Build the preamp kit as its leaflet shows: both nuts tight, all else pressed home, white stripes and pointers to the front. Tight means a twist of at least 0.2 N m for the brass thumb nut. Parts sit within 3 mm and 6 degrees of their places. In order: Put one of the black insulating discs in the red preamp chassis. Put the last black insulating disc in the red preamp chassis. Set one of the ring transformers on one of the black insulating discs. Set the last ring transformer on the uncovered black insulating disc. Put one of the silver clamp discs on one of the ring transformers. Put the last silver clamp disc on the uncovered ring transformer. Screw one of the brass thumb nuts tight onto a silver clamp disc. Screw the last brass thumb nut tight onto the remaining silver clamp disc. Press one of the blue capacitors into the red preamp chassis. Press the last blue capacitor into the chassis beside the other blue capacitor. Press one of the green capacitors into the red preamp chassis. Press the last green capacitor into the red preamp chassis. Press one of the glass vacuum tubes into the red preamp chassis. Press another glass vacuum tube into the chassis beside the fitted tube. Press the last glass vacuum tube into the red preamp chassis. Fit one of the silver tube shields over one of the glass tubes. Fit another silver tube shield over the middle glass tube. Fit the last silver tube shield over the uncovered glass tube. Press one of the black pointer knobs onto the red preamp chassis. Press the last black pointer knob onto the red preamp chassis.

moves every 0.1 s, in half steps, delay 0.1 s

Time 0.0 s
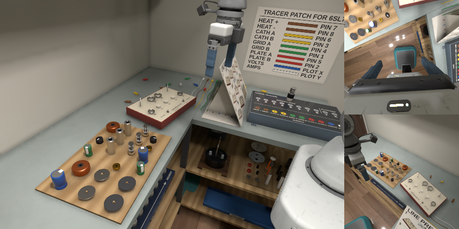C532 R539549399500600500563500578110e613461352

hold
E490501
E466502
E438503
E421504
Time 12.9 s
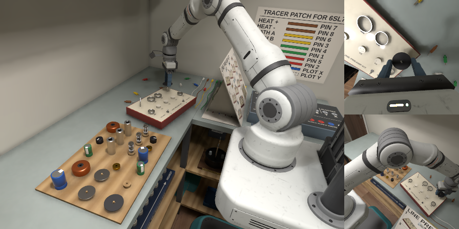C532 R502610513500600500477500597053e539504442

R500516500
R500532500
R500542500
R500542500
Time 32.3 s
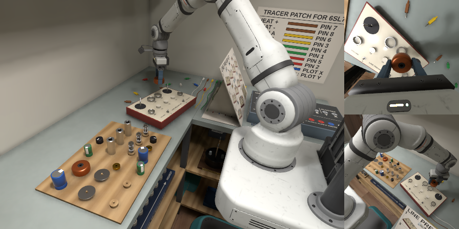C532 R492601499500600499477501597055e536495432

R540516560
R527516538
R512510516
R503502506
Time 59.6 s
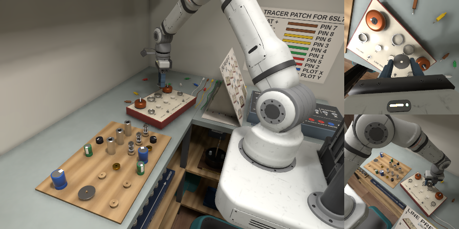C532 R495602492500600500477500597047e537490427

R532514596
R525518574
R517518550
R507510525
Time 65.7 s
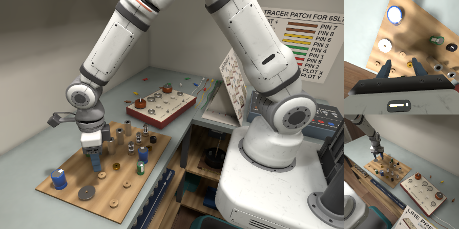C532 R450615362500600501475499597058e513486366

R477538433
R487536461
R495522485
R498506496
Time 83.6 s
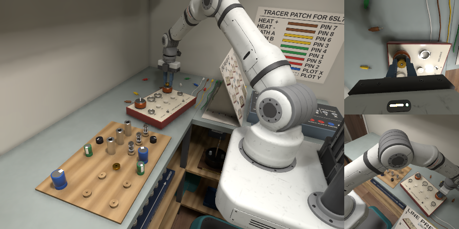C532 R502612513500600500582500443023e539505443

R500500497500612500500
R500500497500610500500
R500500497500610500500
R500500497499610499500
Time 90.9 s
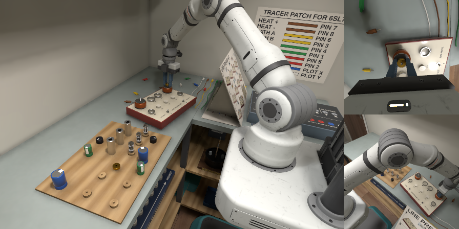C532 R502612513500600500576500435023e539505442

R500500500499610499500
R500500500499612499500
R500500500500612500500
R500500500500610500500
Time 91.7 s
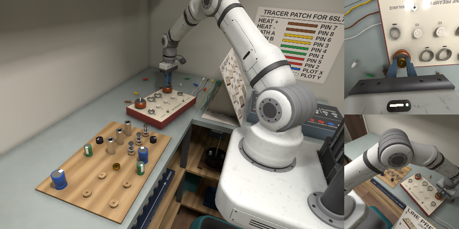C532 R502612513500600500443500418023e539505442

hold
hold
R500500500500498500510
R500500500500498500508
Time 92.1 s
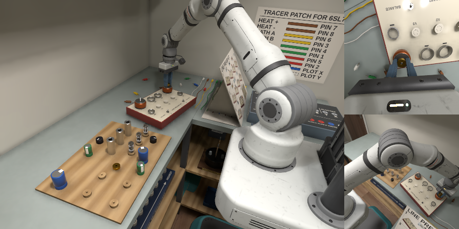C532 R502612513500600500439500421023e539505442

hold
hold
R500498500500494500500
R500498500500454500500
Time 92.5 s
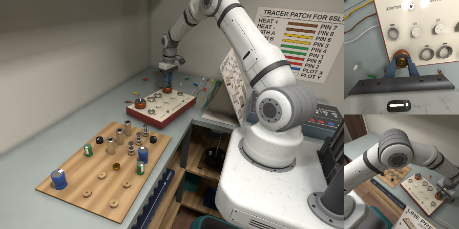C532 R502612513500600500440500420031e539505442

R500500500500412500500
R500500500500394500500
R500500500500390500500
R500500500500388500500
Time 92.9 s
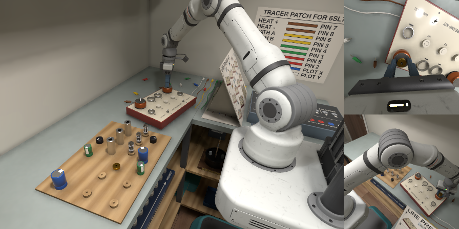C532 R502612513500600500500500400031e539505442

R500500500500388500500
R500500500500390500500
R500498500500390500500
R501498499500390500500
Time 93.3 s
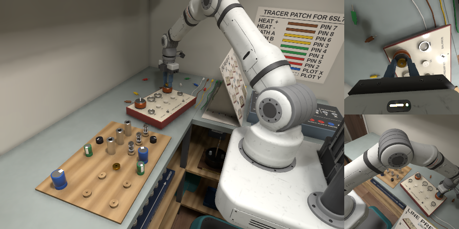C532 R502612513500600500574500433031e539505442

R501500499500390500500
R500500500500388500500
R500500500499388499500
R500500500499390499500
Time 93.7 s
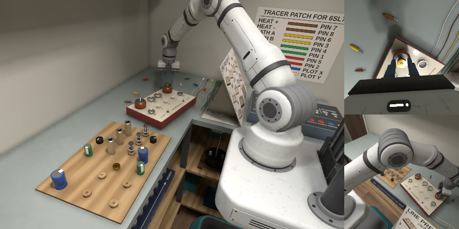C532 R502612513500600500600500510031e539505442

R500500500499390501500
R500500500499390501500
R500500500500390500500
R500500500500388500500
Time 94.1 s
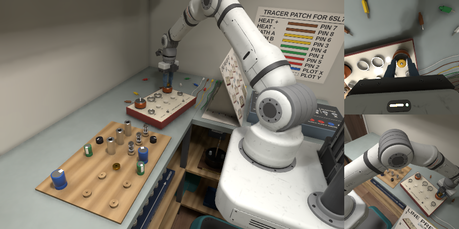C532 R502612513500600500560500580031e539505443

R500498500500388500500
R500498500500390500500
R500500500501390501500
R500500500500390500500
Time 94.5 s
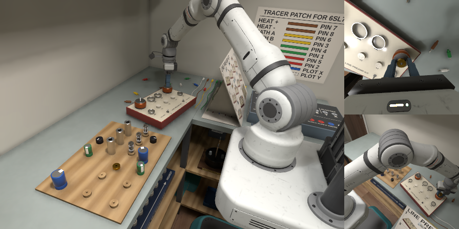C532 R502612513500600500481500598031e539505443

R501500499500390500500
R500500500499388501500
R500498500499388501500
R500498500500390500500
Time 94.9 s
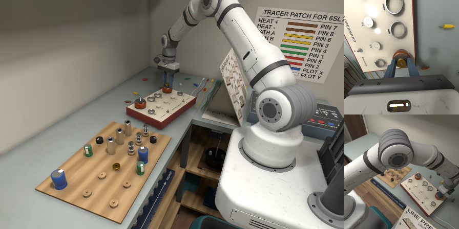C532 R502612513500600500414500552031e539505443

R500500500501396501500
R500500500500426500500
R501500501500462500500
R500500500500486500500
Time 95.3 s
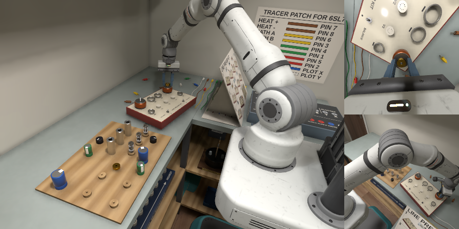C532 R502612513500600500400500490031e539505443

R501500499500496500500
hold
R500498500500500500486
hold
hold
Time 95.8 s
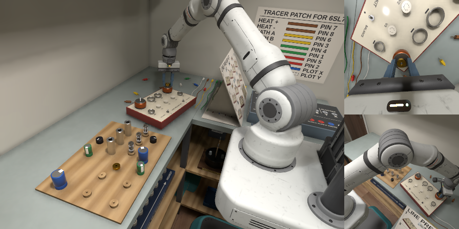C532 R502612513500600500401500486031e539505443

hold
R500500500500508500500
R500500500500546500500
R500500500500588500490
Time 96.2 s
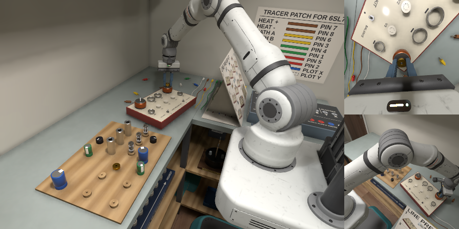C532 R502612513500600500401500488024e539505443

R500500500500608500500
R500500500500610500500
R500500500500610500500
R500500500501612499500
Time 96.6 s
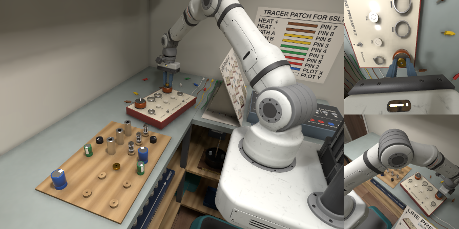C532 R502612513500600500418500558023e539505443

R500500500501612499500
R500500500500610500500
R499500499500610500500
R500500500500610500500
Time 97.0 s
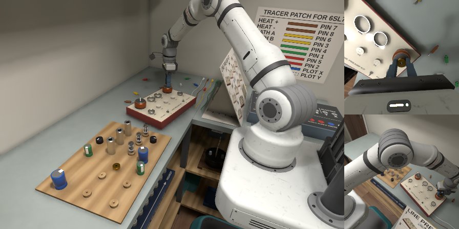C532 R502612513500600500488500599023e539505442

R500500500500612500500
R500500500500612500500
R500500500500610500500
R500500500500610500500
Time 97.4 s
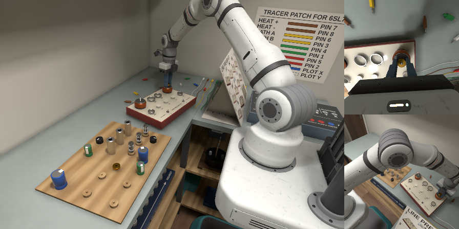C532 R502612513500600500566500575023e539505442

R500500500500612500500
R500500500500612500500
R500500500499610499500
R500500500499610499500
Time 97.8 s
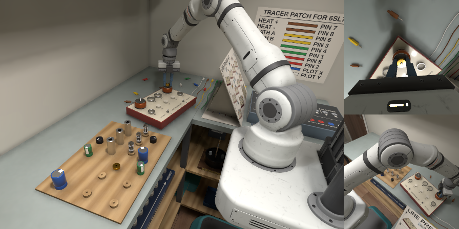C532 R502612513500600500600500502023e539505442

R500500500500612500500
R500500500501612499500
R500500500501610499500
R500500500500610500500
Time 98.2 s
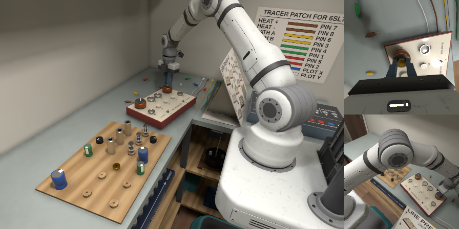C532 R502612513500600500569500427023e539505443

R500500500500610500500
R500500500500610500500
R500500500500612500500
R500500500500606500500
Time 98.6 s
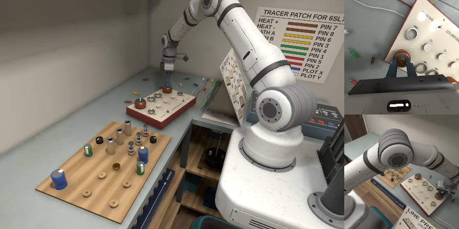C532 R502612513500600500493500400023e539505442

R500500500500574500500
R500500500500538500500
R500500500500516500500
hold
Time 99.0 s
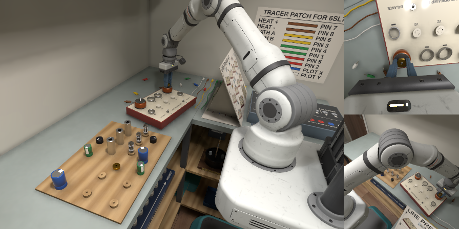C532 R502612513500600500441500419023e539505442

hold
R500500500500498500510
R500500500500498500508
hold
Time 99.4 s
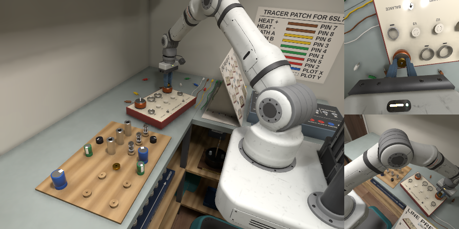C532 R502612513500600500439500420023e539505442

hold
R500500500500494500500
R500500500500454500500
R500500500500412500500
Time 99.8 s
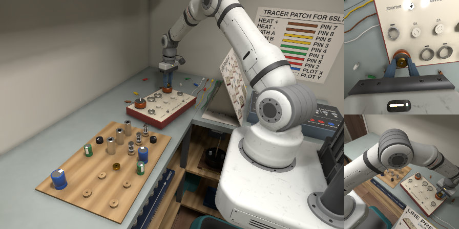C532 R502613513500600500441500419031e539505443

R500500500500394500500
R500500500500390500500
R500498500500388500500
R500498500500388500500
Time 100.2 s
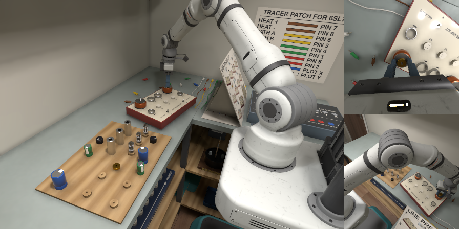C532 R502613513500600500510500401031e539505443

R501500499500390500500
R501500499500390500500
R500500500500390500500
R500500500500390500500
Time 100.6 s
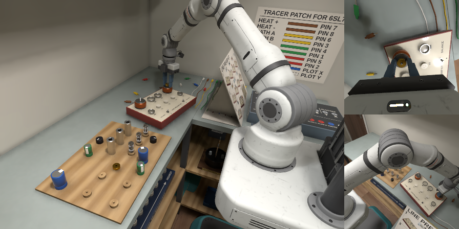C532 R502613513500600500581500441031e539505442

R500500500500388500500
R500498500499388499500
R500498500499390499500
R500500500499390501500
